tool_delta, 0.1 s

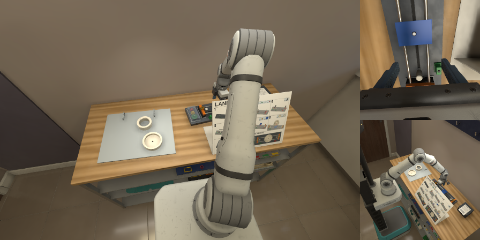R 234 658 662, 1 100 1, 27 0 -96, 84. Base. Head -9 52. Camera 763, 0 78 62, 100 0 0

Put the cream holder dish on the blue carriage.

R437509498500499498460 B500500500 E499500
